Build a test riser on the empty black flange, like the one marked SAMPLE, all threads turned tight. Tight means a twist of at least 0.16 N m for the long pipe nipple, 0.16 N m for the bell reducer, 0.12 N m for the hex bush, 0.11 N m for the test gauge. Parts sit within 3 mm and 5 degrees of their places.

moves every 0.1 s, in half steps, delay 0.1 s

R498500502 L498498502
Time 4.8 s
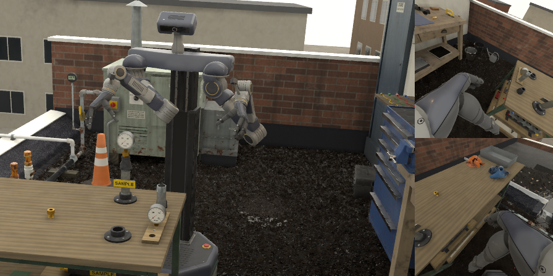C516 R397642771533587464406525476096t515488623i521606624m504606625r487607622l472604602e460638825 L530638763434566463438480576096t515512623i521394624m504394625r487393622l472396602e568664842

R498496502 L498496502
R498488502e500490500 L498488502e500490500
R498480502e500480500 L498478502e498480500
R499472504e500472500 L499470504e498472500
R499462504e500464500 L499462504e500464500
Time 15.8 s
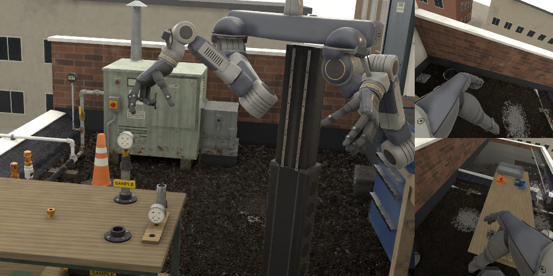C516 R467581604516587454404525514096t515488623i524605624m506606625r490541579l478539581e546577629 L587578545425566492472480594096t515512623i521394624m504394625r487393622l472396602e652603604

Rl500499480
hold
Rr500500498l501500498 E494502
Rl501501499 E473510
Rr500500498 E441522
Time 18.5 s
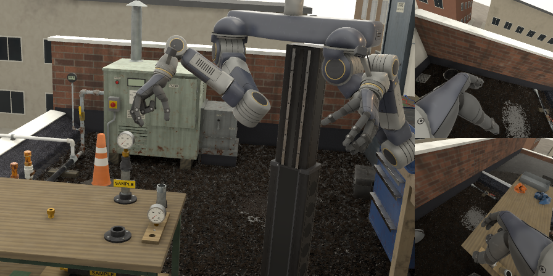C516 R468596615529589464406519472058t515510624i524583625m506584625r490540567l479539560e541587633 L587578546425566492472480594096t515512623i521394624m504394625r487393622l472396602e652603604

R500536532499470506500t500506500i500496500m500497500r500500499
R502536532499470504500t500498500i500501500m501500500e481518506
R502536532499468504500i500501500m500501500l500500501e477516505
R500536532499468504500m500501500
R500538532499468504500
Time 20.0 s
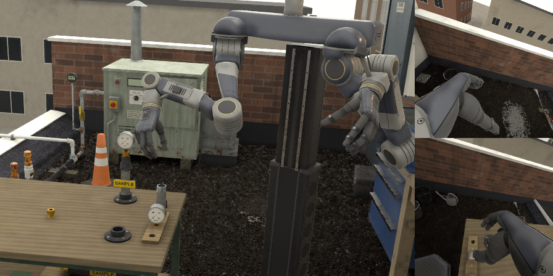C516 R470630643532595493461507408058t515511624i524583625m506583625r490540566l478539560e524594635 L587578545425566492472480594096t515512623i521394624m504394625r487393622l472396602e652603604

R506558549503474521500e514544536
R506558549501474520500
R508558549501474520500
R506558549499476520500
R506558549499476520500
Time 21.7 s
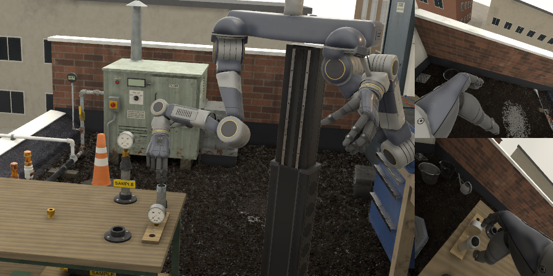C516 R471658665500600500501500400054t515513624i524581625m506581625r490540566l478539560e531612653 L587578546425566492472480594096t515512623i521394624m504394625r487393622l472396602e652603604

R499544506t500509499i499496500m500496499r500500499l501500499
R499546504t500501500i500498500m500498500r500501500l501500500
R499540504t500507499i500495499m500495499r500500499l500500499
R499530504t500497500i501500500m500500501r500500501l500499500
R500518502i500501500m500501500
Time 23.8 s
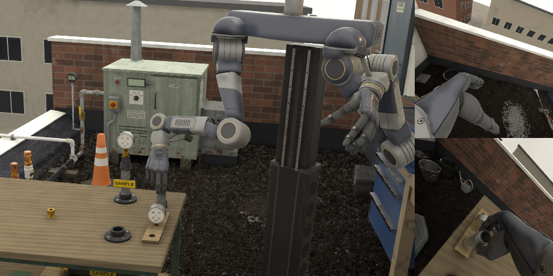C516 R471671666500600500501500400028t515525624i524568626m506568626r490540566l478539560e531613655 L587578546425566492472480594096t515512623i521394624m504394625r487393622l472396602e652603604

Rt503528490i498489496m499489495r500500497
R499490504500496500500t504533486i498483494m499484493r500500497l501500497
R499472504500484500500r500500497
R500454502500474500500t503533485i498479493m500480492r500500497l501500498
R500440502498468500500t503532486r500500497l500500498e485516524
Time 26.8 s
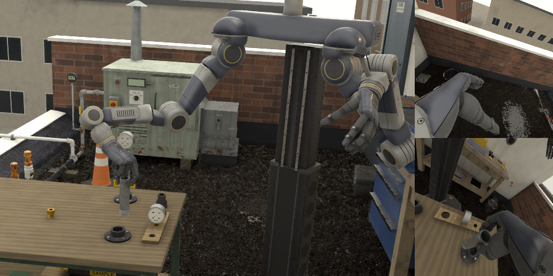C516 R441655637500600500596500474025t515528624i523567625m506567625r490543556l478542551e476606682 L586578546425566492472480594096t515512623i521394624m504394625r487393622l472396602e652604604

R488496452500470500500
R490496465500478500500
R494496481498486502500
R499496492498494502500
hold
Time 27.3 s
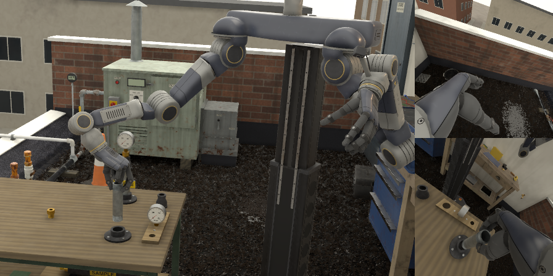C516 R439656628500600500600500492025t515528624i523567625m505567625r490543556l478542551e470597673 L586578546425566492472480594096t515512623i521394624m504394625r487393622l472396602e652604604

hold
R502496502500500500500
hold
hold
hold
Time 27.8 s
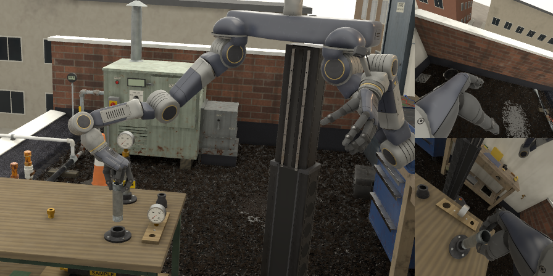C516 R439655628500600500600500492025t515528624i523567625m506567625r490543556l478542551e470597672 L586578546425566492472480594096t515512623i521394624m504394625r487393622l472396602e652604604

hold
hold
hold
hold
Rt501521493
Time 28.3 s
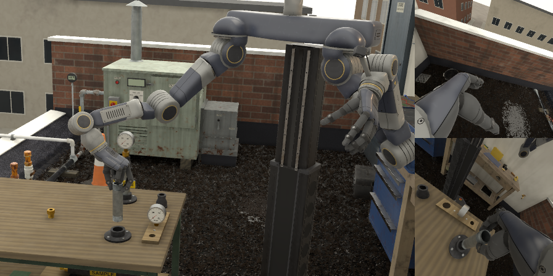C516 R439655628500600500600500492025t515528624i523567625m506567625r490543556l478542551e470597673 L586578546425566492472480594096t515512623i521394624m504394625r487393622l472396602e652604604

R504496502
hold
hold
R501504504
R501510504
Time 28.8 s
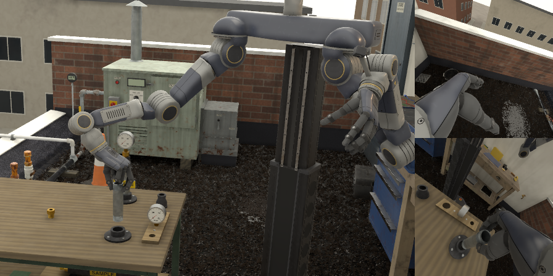C516 R439656628500600500600500492025t515528624i523567625m505567625r490543556l478542551e470597673 L586578546425566492472480594096t515512623i521394624m504394625r487393622l472396602e652604604

R504518502
R504522502
R502522502
R501518504
R501516504
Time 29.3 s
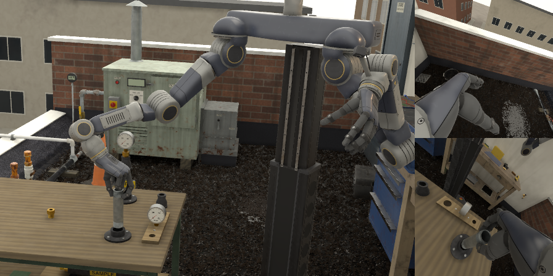C516 R439662628500600500600500492025t515528624i523567625m505567625r490543556l478542551e470597672 L586578546425566492472480594096t515512623i521394624m504394625r487393622l472396602e652604604

R502514502
R502508502
R502504502
hold
hold
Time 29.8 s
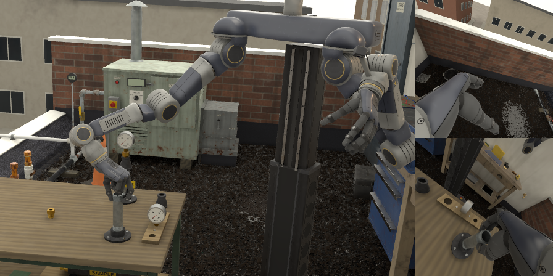C516 R439665628500600500600500492025t514528624i523567625m505568625r490543556l478542551e470596670 L586578545425566492472480594096t515512623i521394624m504394625r487393622l472396602e652604604

hold
hold
R503498504502518500500
R503498504502542500500
R503498504500570500500
R503498504498592500500
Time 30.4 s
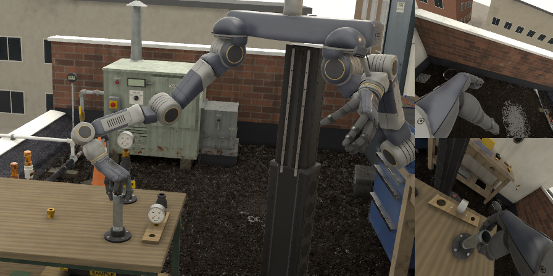C516 R439665628500600501593501463025t513528624i523567625m505568625r490543556l478542551e474603677 L586578546425566492472480594096t515512623i521394624m504394625r487393622l472396602e652604604

R501498504498604500500
R501498504500606500500
R502498502500606500500
R502498502500606500500
R500498502500604500500
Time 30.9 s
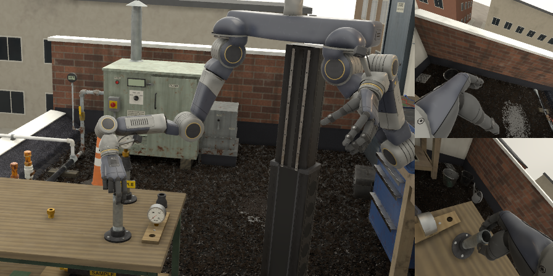C516 R439665628501600500520500402025t512528624i523567625m505568625r490543556l478542551e497620688 L586578546425566492472480594096t515512623i521394624m504394625r487393622l472396602e652603604

R500498502500604502500t505520493
R499498504500604502500
R500496502500600502500
R500496502500594500500t503520494i498487496m500488496
R500496502500588500500e534502500
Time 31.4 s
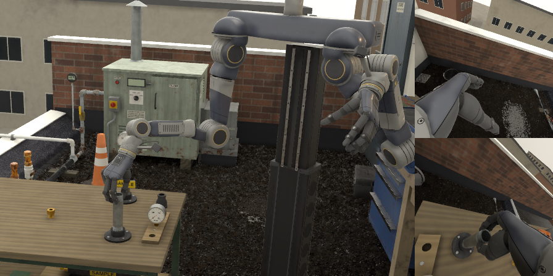C516 R440665628501600500433501426025t515528623i524568625m505568625r490543556l478542551e517625693 L586578545425566492472480594096t515512623i521394624m504394625r487393622l472396602e652603604

R500496502502584502500
R499496504502586502500e506500483
R499496504500588500500
R500496502500594500500t501520494m501491497
R499498504502602500500
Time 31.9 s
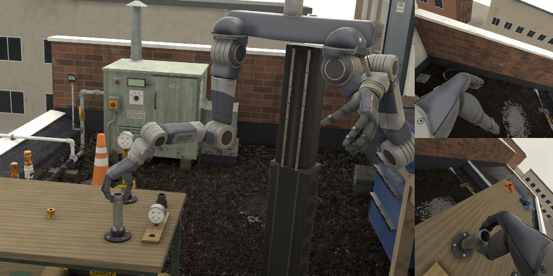C516 R439665628501600499400501500025t516528624i524567625m506567625r490543556l478542551e518624687 L586578545425566492472480594096t515512623i521394624m504394625r487393622l472396602e652604604

R499496504502604500500t500519494i498489497
R499496504500606500500m500492497
R497496506500606500500t500518494
R499496506500604500500i499490497
R499496506500604500500t501519494
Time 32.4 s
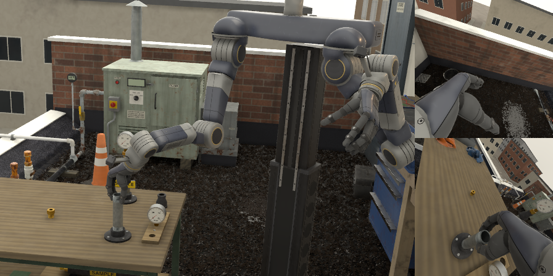C516 R439665628500600499445500583025t515526624i523566625m507567625r490543556l478542551e507616665 L586578545425566492472480594096t515512623i521394624m504394625r487393622l472396602e652604604

R499496506500602500500t501521493
R499494506500582498500
R501494506500558498500t503523493i498491497m499491497
R501494506500532500500
hold
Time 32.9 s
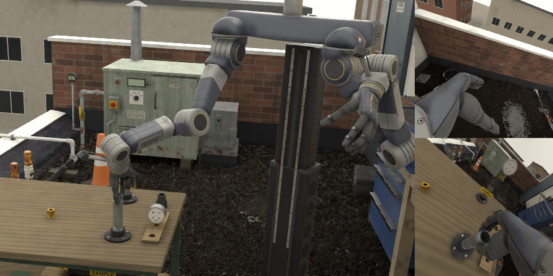C516 R439665628500600501507499600025t514526624i524566625m506567625r490543556l478542551e495603651 L586578545425566492472480594096t515512623i521394624m504394625r487393622l472396602e652604604

hold
hold
R501496506t502517496i499493498m500494498
Rt500506499i500498500m500498500
R501496506498498500500t500499500i500501500m500501500
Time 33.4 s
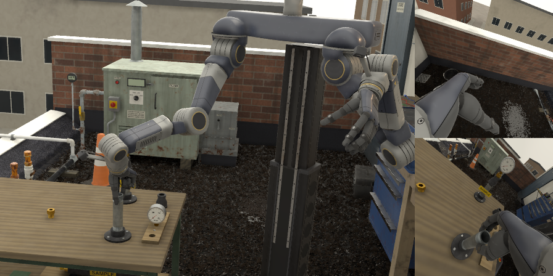C516 R439665628500600501508499600026t514525624i524566625m506567625r490543556l478542551e495603651 L586578545425566492472480594096t515512623i521394624m504394625r487393622l472396602e652604604

R501498504498494500500t500498500i500502500m500502500
R501500504498478500500t500498500i500504500m500504500
R499500504500458500500t500497500i500505500m500505500
R500502502500430500500t500496499i500505500m500506499r500498504l501498502
R500502502498406500500i500504500m500504499r500499503l501497503
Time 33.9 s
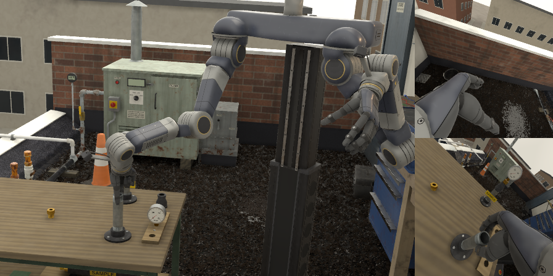C516 R439665628500600500476500597036t514520624i524571625m506572625r490543556l478541551e501610657 L586578546425566492472480594096t515512623i521394624m504394625r487393622l472396602e652604604

R502500502500396500500t501498500m500502500r500498507l501498505
R502498502500394500500t501500500r500500504
R502500500500394500500r500499503l500500503
R500500502500394500500t500501500r500500502
R500500502500394500500r500500502l500500502
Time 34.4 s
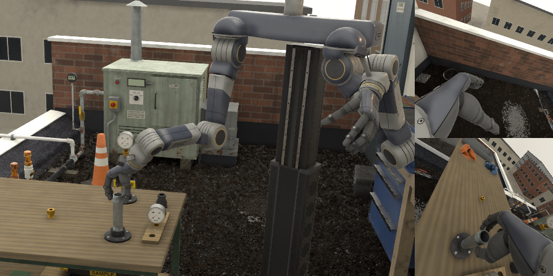C516 R439665628501600500405501532040t515519624i524574625m506574625r490541563l478539557e514623680 L587578546425566492472480594096t515512623i521394624m504394625r487393622l472396602e652604604

R500500502500396500500r500500502
R499500504498402500500r500500502l501500502
R498500504498408502500e512504536
R498500504498412502500r500499501e493500525
R498500504500412500500
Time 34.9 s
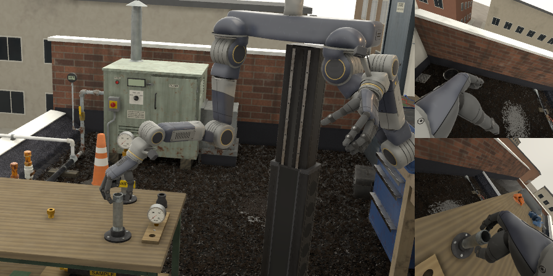C516 R440665628500600500417500445039t515520624i524574625m506574625r490541566l479539559e519625693 L587578546425566492472480594096t515512623i521394624m504394625r487393622l472396602e652603604

R498500504500410500500e461496507
R498500504498406500500
R497500508500400498500
R500498502500396498500e408478490
R500500502500394500500
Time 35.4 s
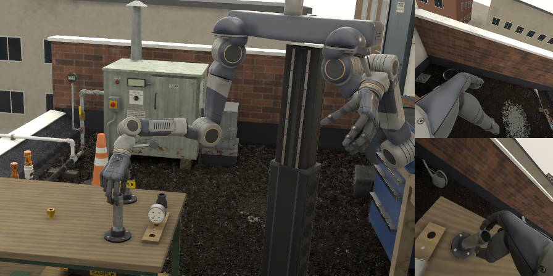C516 R439665628500600501493501400039t515520624i524574625m506574625r490540566l479539559e503622692 L586578546425566492472480594096t515512623i521394624m504394625r487393622l472396602e652603604

R499500506500394500500
R499498504498394498500
R500498502500394498500
R500498502500398500500
R502498502498418500500
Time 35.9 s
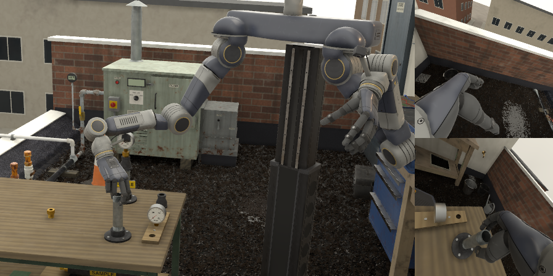C516 R439665628500600500580500440039t515520624i524574625m506574625r490540566l479539559e477607684 L586578546425566492472480594096t515512623i521394624m504394625r487393622l472396602e652603604

R502498502500444500500
R502498502500472500500
hold
hold
hold
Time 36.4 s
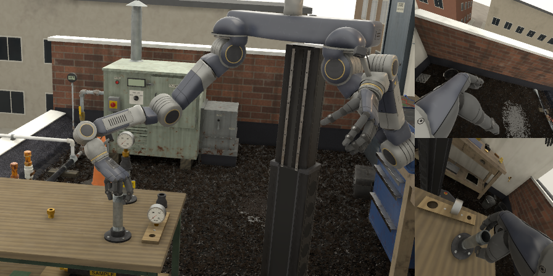C516 R439665628500600500593500462039t515520624i524574625m506574625r490540566l479539559e472601679 L586578546425566492472480594096t515512623i521394624m504394625r487393622l472396602e652604604

hold
hold
R502500502
R502500502
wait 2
Rt500504500i500496500m500495500
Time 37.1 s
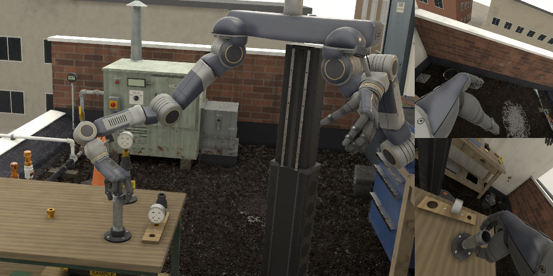C516 R439665628500600500593500462039t515520624i524574625m506574625r490540566l479539559e472602679 L586578546425566492472480594096t515512623i521394624m504394625r487393622l472396602e652604604

hold
Rt500504500i500496500m500495500
R500500502500502500500t500503500i500496500m500495500
R500500502500504500500t500503500i500496500
R502498502500508500500t500503500m501500500
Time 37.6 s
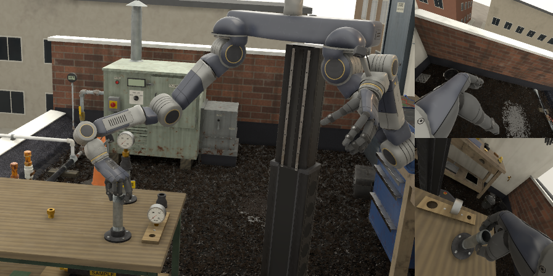C516 R439666628501600500592499461029t515525624i524568625m506568626r490540566l479539559e472602679 L586578546425566492472480594096t515512623i521394624m504394625r487393622l472396602e652603604

R502498502500526502500t500503500i500501500
R500500502500548502500t501511498i499495499m500493498r500500499l500500499
R500500502500574500500t503522493i498489497m499486495r500500497l500500497
R502500502500594500500t503520494m499487495l501500497
R502498502500602500500t503520494i498488497m499487496r500500497
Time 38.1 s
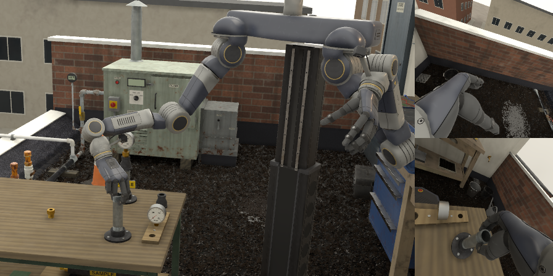C516 R439666628500600501558500419025t515527624i524567625m506567625r490540563l479539557e484613688 L586578546425566492472480594096t515512623i521394624m504394625r487393622l472396602e652604604

R502498502498604500500r500500497l501501497
R502498502498606500500t502521494i499488497
R502498502500606500500t502521493m500488495r500500497
R502500502500602500500t502519494i499489497m500489495r500501497l500500498
R502498502500598500500t502515496i498491498m500490497l500500498
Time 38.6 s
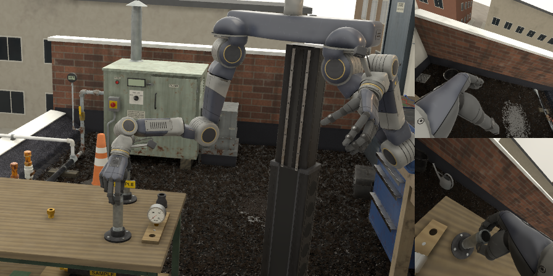C516 R439666628500600500464500407025t515527624i525567625m506567625r490540559l479540554e510624693 L586578546425566492472480594096t515512623i521394624m504394625r487393622l472396602e652603604

R502498500500594500500t502514496i498492498m500491497r500501498l500501498
R500498500500590500500t501513497m500491497r500501498e539504493
R500498500502588500500t501512497m500492497l500501499
R500500502502590500500i499492498r500501499l500501499e507500475
R500500502500594500500t501512497i499493498
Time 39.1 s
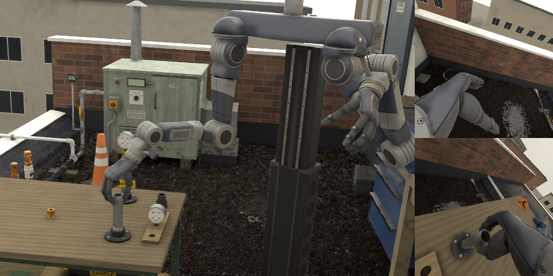C516 R439666628500600500406500466026t516526624i524567625m506566626r490542557l478541551e519625691 L586578546425566492472480594096t515512623i521394624m504394625r487393622l472396602e652603604

R502500502500598500500m500494498r499501499
R500500502500604500500t501512497
R500498502502606500500e462478415
R500498502502606500500t501513497m499493498
R500500502500606500500t502514496m499493497
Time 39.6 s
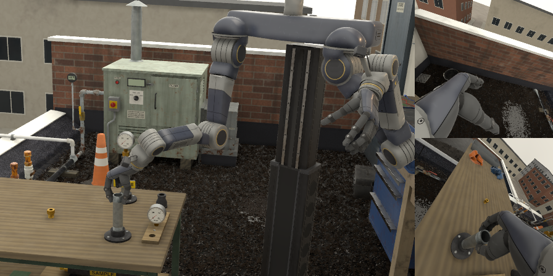C516 R439666628500600500419500559026t515526624i524566625m506567626r489542556l478542551e511620673 L586578546425566492472480594096t515512623i521394624m504394625r487393622l472396602e652603604

R499498504500606500500
R499498504500604500500
R499498504500598500500t502517496i499492498m500492497
R499498504500578500500t502519495i498491498m500491497
R499498504500552500500
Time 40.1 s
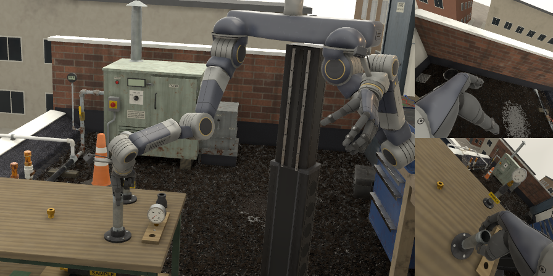C516 R439666628500600501496499600025t515526624i524566625m506566625r489542556l478542551e497605652 L586578545425566492472480594096t515512623i521394624m504394625r487393622l472396602e652604604

R499498504498526500500t502518495
Rt502517496i499492498m500492497
hold
Rt502515496i499493498
Rt502514496m500493497
Rt502513497i499494498m500494498
R499498506
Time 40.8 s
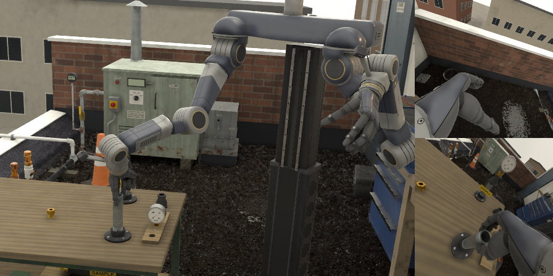C516 R439666628500600500508500600026t515526624i524566625m506566625r489542556l478542551e495603651 L586578546425566492472480594096t515512623i521394624m504394625r487393622l472396602e652604604

Rt502514497m500493498
Rt502516496
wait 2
Rt502510498i499496499m500496498
R499498504500498500500t500502500i500499500m500499500
R499498504500492500500t500499500i500501500m500501500
R499498504500484500500t500498500i500503500m500503500
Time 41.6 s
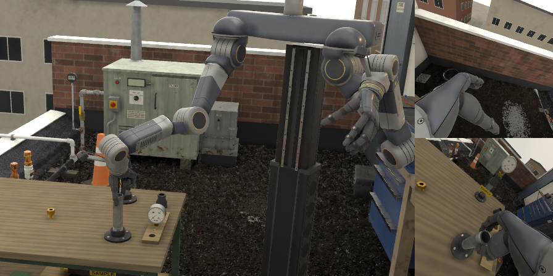C516 R439666628500600500505500600028t515524625i524566625m506567626r489542556l478542551e495603651 L587578546425566492472480594096t515512623i521394624m504394625r487393622l472396602e652604604

R499498504500464500500t500497500i500504500m500504500
R499498504500440500500t500496500i500506500m500507500r500500501l500500501
R502500502500418500500t500495500i500505500r500500503l500499504
R502500502500404502500t500497500r500499503l500499503
R502500502500400500500t501500500r500498507l501498505
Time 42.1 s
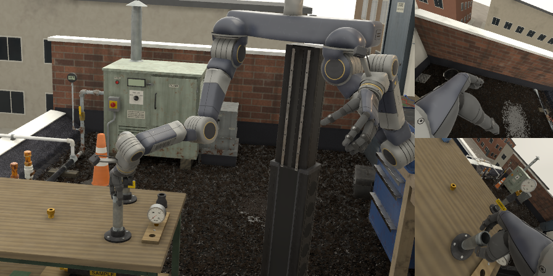C516 R439666628500600500446500584041t514518625i524573625m506574626r490542559l478541554e506616664 L586578546425566492472480594096t515512623i521394624m504394625r487393622l472396602e652604604

R502500502500398500500l500500503
R500500502500398500500t500501500r500500504l500500503
R500500502500398500500r500500502l500500502
R500498502500400500500r500500502
R499498504498402500500
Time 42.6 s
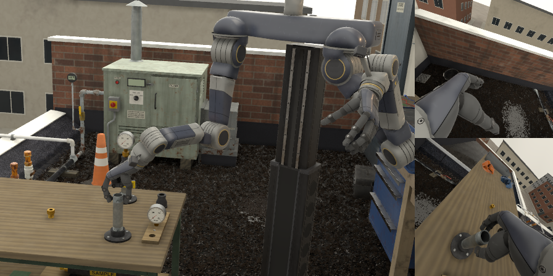C516 R439666628500600501400500504040t515519625i524574625m506574626r490540565l478540558e517624686 L586578546425566492472480594096t515512623i521394624m504394625r487393622l472396602e652603604

R498498504498406500500l501500501
R498500504500410502500e502502531
R499500504500412502500e485500524
R499500504500412500500l500499501e472498515
R498500504498408500500e453496506
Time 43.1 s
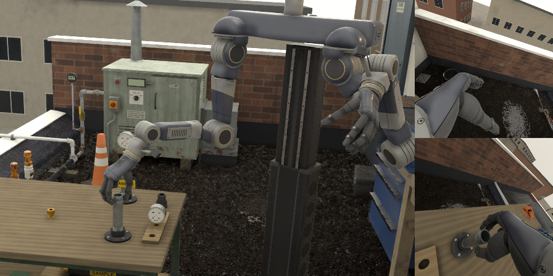C516 R439666628500600501432500427040t515519625i524574625m506574626r490540566l479540559e517625694 L586578546425566492472480594096t515512623i521394624m504394625r487393622l472396602e652603604

R497502506500402498500
R498500504500398498500
R500498502500396500500l501500500
R499498504500398500500
R499498504500398498500
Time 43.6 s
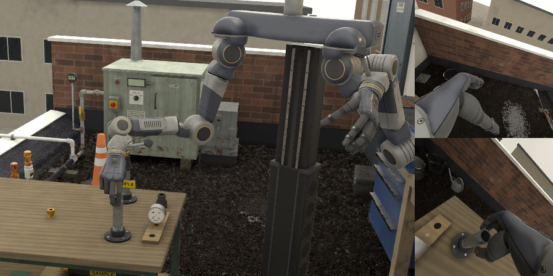C516 R439666628499600500519501402040t515519625i524574625m506574626r490540566l479539560e496620692 L586578546425566492472480594096t515512623i521394624m504394625r487393622l472396602e652603604

R499498504500396498500
R502498502500396500500
R502498502500406500500
R502498502500426500500
R502498502500452500500
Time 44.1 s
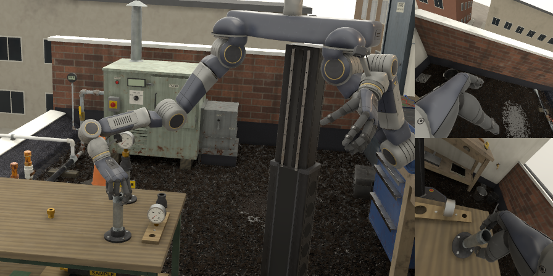C516 R439666628500600500588500453040t515519625i524574625m506574626r490540566l479539560e474604681 L586578546425566492472480594096t515512623i521394624m504394625r487393622l472396602e652604604

R502498502500478500500
hold
hold
R502498502500500500500
Rt500506500i500496501m500494500
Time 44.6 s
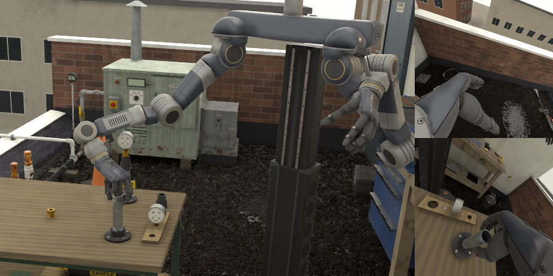C516 R439666628500600500593500462040t515519625i524574625m506574626r490540566l479539560e472602679 L586578546425566491472480594096t515512623i521394624m504394625r487393622l472396602e652604604

R502500502i500496501
Rt500506500i500495500m500494500
R502500502500502500500t500505500i500494500m500499500
Rt501506499i500496499m500496499l500500499
R499498504500504500500t501513496i499493498m500493497r500500497l500500498
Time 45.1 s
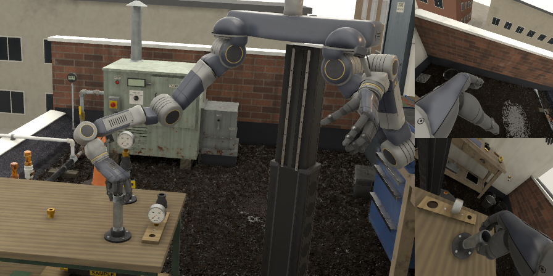C516 R439666628500600500592500461028t515526625i524568626m506569626r490540566l479539560e472602679 L586578546425566492472480594096t515512623i521394624m504394625r487393622l472396602e652604604

R499498504500512500500t501514496m500492497l501500497
R500498502500532500500i499492498m500491497r500500497
R500498502500556500500t502513497i499491498m500490497r500500497l501501497
R502498502498582502500t502514496
R502500502500598502500t502516496i498490498m500489497r500500497l500500498e580562550
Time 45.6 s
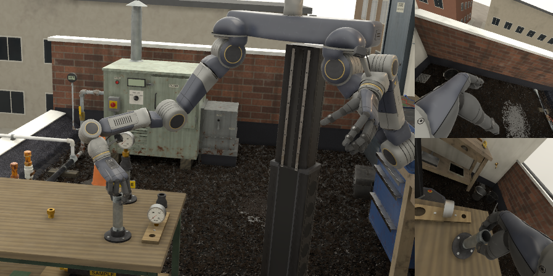C516 R439666628500600500569500428025t515527624i524567625m506568625r490540561l479540555e481611686 L586578546425566492472480594096t515512623i521394624m504394625r487393622l472396602e652604604

R500500502500604500500r500501497l500500498
R500500502500604500500l500500498
R500500502500606500500t502514496i499491498m499491497r500501497l500501498
R500500502500604500500t501512497i499492498m499492497l500501498
R499500504500602502500t501510498i499493498m499493498r500501498
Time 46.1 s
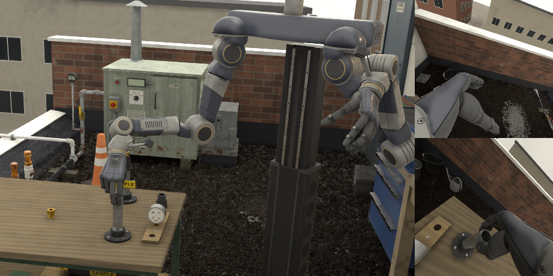C516 R439666628501600500477501403025t516527624i524567626m506568626r490541557l478540552e507623693 L587578546425566492472480594096t515512623i521394624m504394625r487393622l472396602e652603604

R500500502500598502500t500509498i499494498m500494498l500501499
R498500502500594500500t500508498r500501499l500501499e551508496 L499498504
R498500504500590500500r500501499
R499500504500588500500t500510498e518500486
R498500504500588500500t501511497m500493498
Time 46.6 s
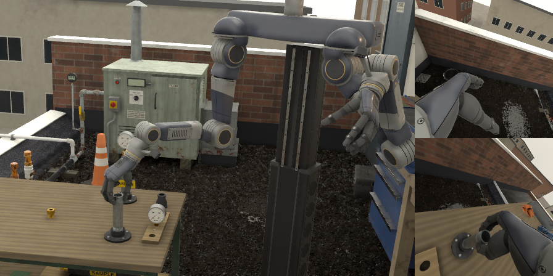C516 R439666628500600500411500455026t516527624i524567625m506568626r490543556l478542551e519625693 L587578545425566492472480594096t515512623i521394624m504394625r487393622l472396602e652603604

R498500504500592500500t501512497i499493499e491496461
R499500506500598500500
R499500504500604500500t500513497
R498500504502606500500
R499500504502606500500t499511497i498495498m499495498
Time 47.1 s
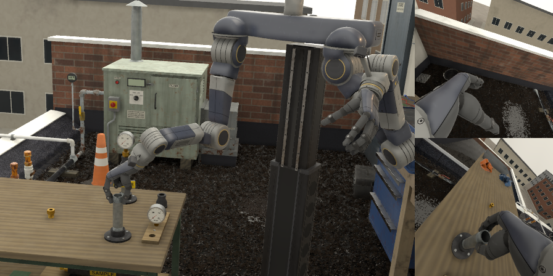C516 R439666628500600500411500545025t516526624i525566626m507567626r490543556l478542551e513622677 L587578545425566492472480594096t515512623i521394624m504394625r487393622l472396602e652603604

R499500506500606500500t500510498i499496499m499496499
R499500506500604500500t500509498i499497499
R499500506500604498500t501511498i499496499
R501500506500594498500
R501500506500574500500
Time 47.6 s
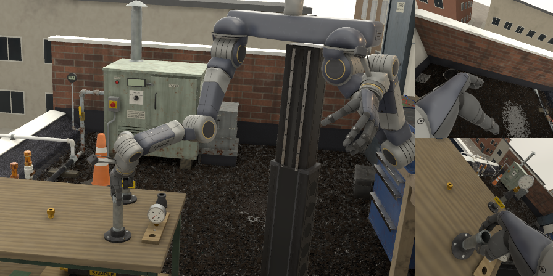C516 R439666628500600500486500599026t515526625i524566625m506567626r490543556l478542551e499608655 L586578545425566492472480594096t515512623i521394624m504394625r487393622l472396602e652604604

R501500504500548500500
hold
R501498504500504500500t501509498
hold
R501500504i499497499
Rt500505499i500498499m500498499
